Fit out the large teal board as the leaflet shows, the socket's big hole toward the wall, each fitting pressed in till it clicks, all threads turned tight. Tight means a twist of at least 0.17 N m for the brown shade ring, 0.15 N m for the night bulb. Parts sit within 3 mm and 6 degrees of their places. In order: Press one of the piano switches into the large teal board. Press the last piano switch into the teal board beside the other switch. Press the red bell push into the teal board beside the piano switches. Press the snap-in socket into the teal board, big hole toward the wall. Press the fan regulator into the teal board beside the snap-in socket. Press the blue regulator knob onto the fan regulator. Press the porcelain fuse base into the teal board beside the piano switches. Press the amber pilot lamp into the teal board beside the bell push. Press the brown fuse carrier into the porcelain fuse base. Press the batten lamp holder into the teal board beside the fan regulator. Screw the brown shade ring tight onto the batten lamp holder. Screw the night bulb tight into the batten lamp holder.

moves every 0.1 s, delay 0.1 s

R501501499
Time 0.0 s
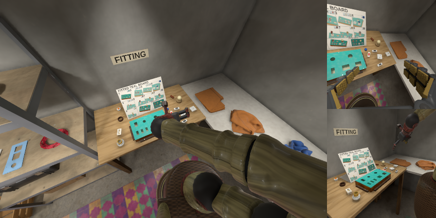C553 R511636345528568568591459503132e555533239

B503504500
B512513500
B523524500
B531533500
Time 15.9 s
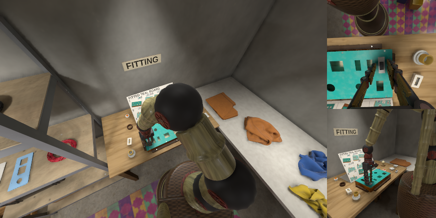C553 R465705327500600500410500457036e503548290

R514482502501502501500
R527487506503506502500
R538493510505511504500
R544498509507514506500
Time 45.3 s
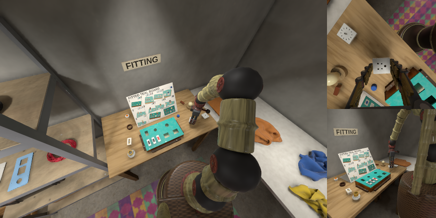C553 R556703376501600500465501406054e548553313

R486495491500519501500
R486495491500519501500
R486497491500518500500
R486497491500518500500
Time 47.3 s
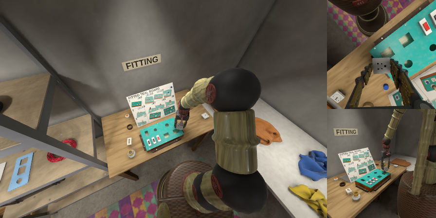C553 R526698359500600500402500519054e534545299

R486501491500518500500
R486501491500518501500
R485501490500519501500
R485500490500519500500
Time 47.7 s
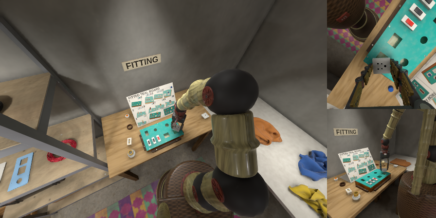C553 R520698355500600501411500545054e531544297

R484500489499518500500
R484500489499518501500
R483501489500519501500
R482501489500519500500
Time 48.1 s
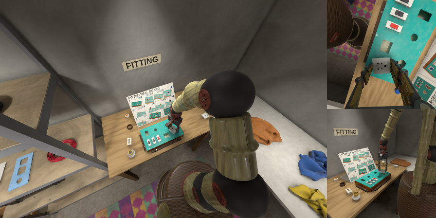C553 R513698351500600500427500569054e529544295

R481501488500518500500
R480502487500518501500
R482506488500514501500
R486509490500509501500
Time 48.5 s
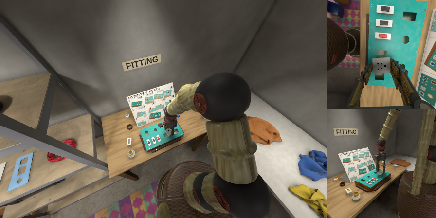C553 R504698346500600500449500586054e525543293

R493508494500505500500
hold
hold
R501500499500500501500
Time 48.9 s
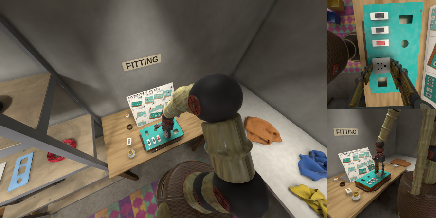C553 R500701343501600500457500590054e522544293

hold
hold
hold
R501502500
R500504499
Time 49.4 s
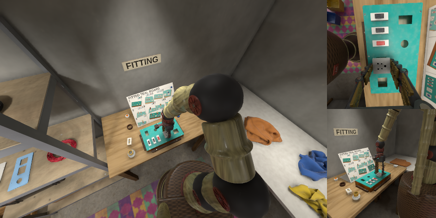C553 R500701343500600500457500590054e523544293

R500506499
R501506499
R501506499
R501505499
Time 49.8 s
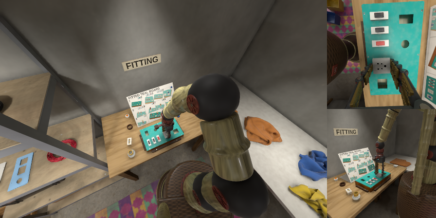C553 R500703343500600500457500590054e522545295

R501505499
R501506499
R501506499
R501506499
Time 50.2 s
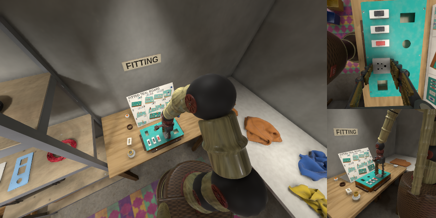C553 R500705343500600500457500590054e521547296

R501505499
R501506499
R501508499
R501511499
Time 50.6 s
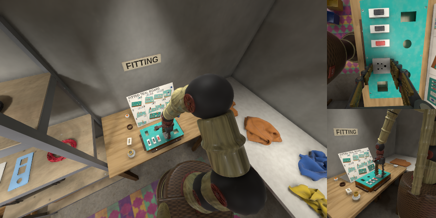C553 R500706344500600500457500590054e521547298

R501513499
R501500500
R501500499
hold
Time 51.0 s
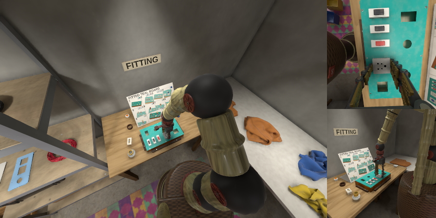C553 R500706344500600500457500590054e521548298

hold
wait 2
R501500499500500500515
hold
hold
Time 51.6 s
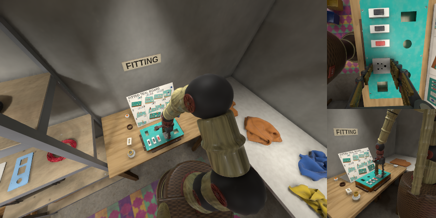C553 R500706343500600500457500590054e521547297

hold
hold
hold
hold
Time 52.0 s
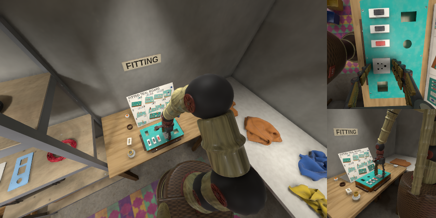C553 R500706343500600500457500590070e521547297

R501497499
R501491499
R503485500
R506481502501500500500
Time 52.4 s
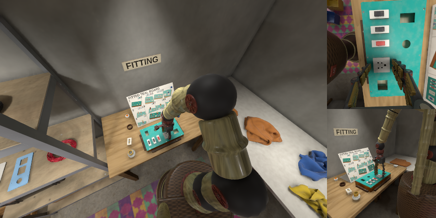C553 R500703343500600500457500590070e521546296

R517483508503500501500
R530489515506500502500
R540494520508500502500
R545498522510499501500
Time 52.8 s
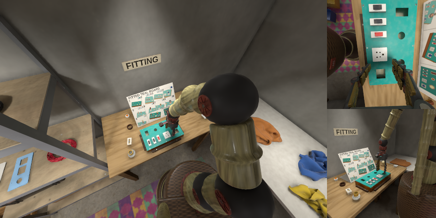C553 R509697348498600506457493590069e527542291

R547500523513499500500
R547500524514499499500
R547500524514500497500
R547501523515500496500
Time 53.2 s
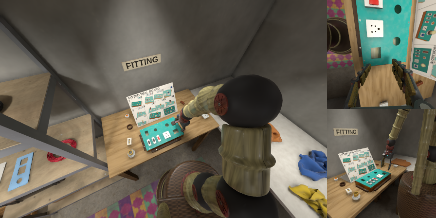C553 R528696359496597524456477587070e536542289

R546500523515499495500
R547500523514499494500
R549500523513500494500
R552500523513501493500
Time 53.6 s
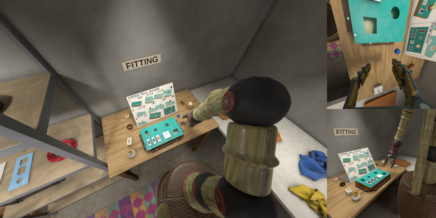C553 R546696370502590543453463580070e542544290

R552499523512501492500
R550500522510501491500
R548501522507501491500
R547501523504501492500
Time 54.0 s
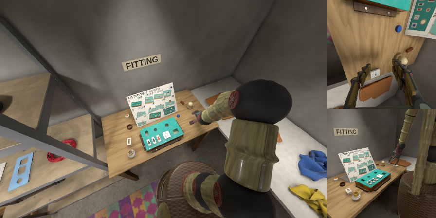C553 R567696380511582557450456574070e549548293

R545500522502501494500
R543500520500501495500
R536501517499501496500
R528500514500501496500
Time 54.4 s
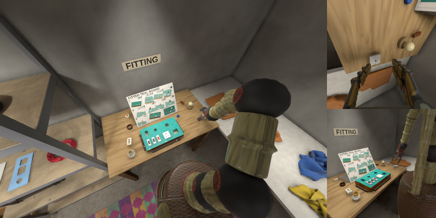C553 R585696390518580558447458574070e556552299

R517500508
R507501502500501499500
R501500499
hold
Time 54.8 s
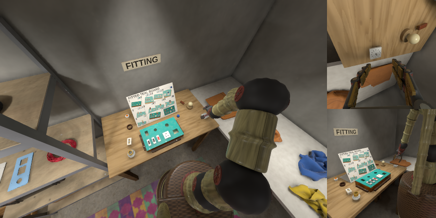C553 R591696393521579557447460575070e559554302

hold
hold
R499501499
hold
R499501499
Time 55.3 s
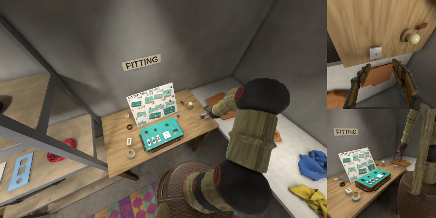C553 R591696393521579557447460575070e559554302

hold
hold
R501506503494500503504
R502511507487500505500
R504512508483500506500
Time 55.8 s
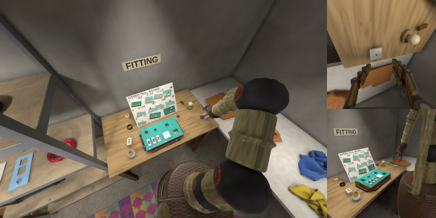C553 R591697393520581555447462576070e559554303

R502511506483500507500
R502511504483500507500
R501511503484500507500
R501512502484500506500
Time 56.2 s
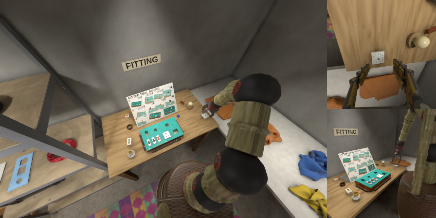C553 R592702396511594532450478584073e562557312

R500513501484500506500
R500515501484500506500
R500517500486500505500
R500520500492500503500
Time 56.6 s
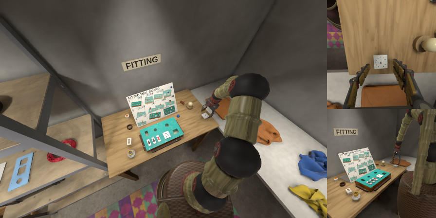C553 R593707397503600508451495587074e566565323

R500519499
R500511498
hold
hold
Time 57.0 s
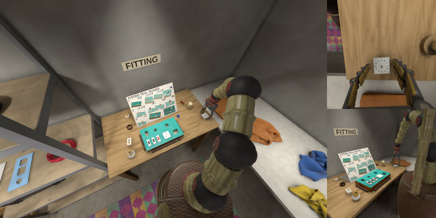C553 R593715397500600500451500587074e569572328

hold
R499501499500500500467
hold
hold
hold
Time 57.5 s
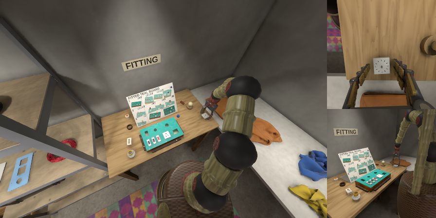C553 R593715397500600500451500587074e569572329

hold
hold
hold
hold
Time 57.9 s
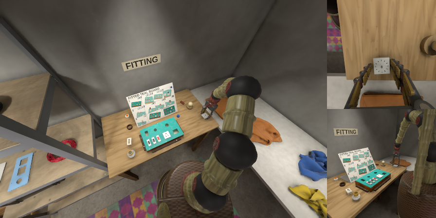C553 R593714397500600500451500587056e569572329

hold
hold
hold
hold
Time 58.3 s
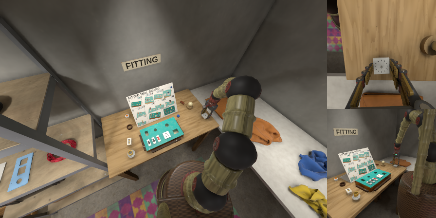C553 R593714397500600500451500587052e569572329

R499499499
R497491497500499500500
R492481495500496500500
R482477489500491500500
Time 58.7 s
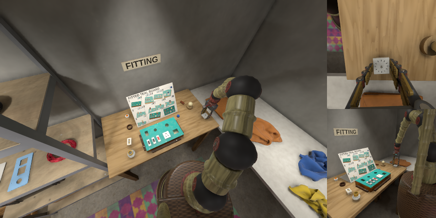C553 R593713397500600500451500587051e568571328

R473477483500486500500
R468481481500483500500
R468484482500482500500
R469488482499482500500
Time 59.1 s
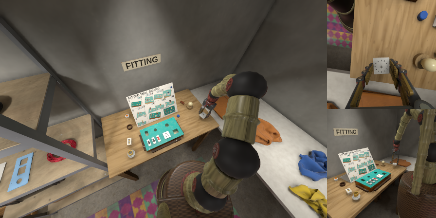C553 R583703391501600501435500576051e561561321

R471491482499482500500
R472493482499483501500
R472495483500483501500
R472496484500482500500
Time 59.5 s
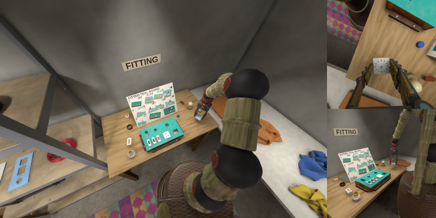C553 R570699383501600501418500557051e554555314

R473497483499482500500
R474498483499482501500
R474499483500482501500
R473500483500482500500
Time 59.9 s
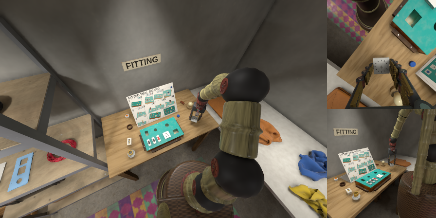C553 R558697376501600500405501532051e549551309

R473500483500482500500
R473500484500482501500
R472501483500482501500
R471501482500483500500
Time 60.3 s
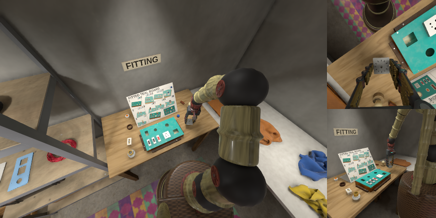C553 R547697369501600501400501505051e543548304

R470501481500482500500
R469500480499482501500
R467501479499483501500
R466502479500484501500
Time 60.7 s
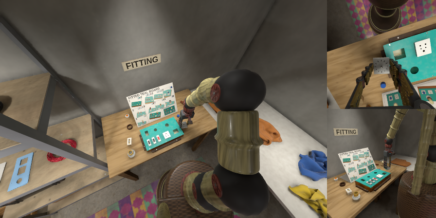C553 R534697361501600501402501478051e537546299

R468503480500485501500
R476506485500490501500
R485510490499495501500
R494507495
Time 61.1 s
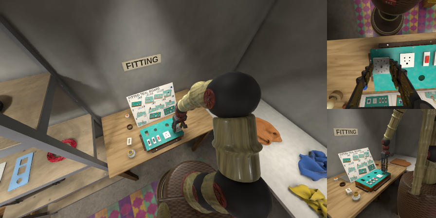C553 R521699354501600501409501459051e532545296

hold
R501500499
hold
hold
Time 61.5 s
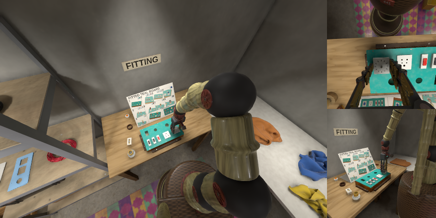C553 R519700352500600500410500457051e531546296

hold
hold
R501500500
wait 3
R501502498
R502504498
R502505498
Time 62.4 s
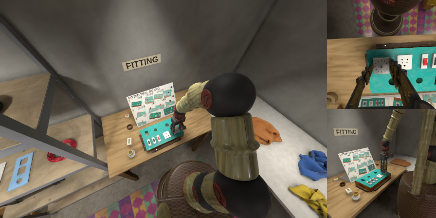C553 R519701352500600500410500457051e531546297

R501505499501500500500
R501506499
R501506499
R501506499
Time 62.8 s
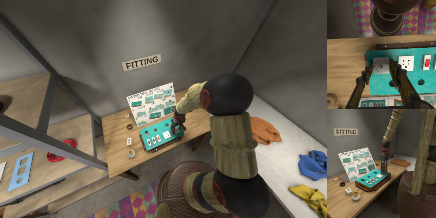C553 R519703352500600501410501457051e531547298

R501506499
R500506499
R500505499
R501506499
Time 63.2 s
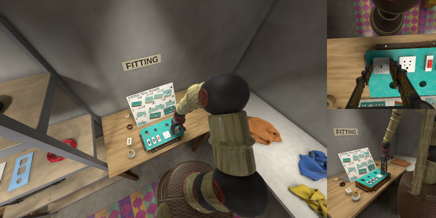C553 R519705352500600501410500457051e531548300

R501506499
R501507498
R501509498
R501512498
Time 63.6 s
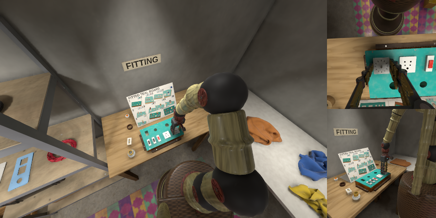C553 R519706353500600501410500457051e530549301

R501514498
R500501500
R501500499
hold
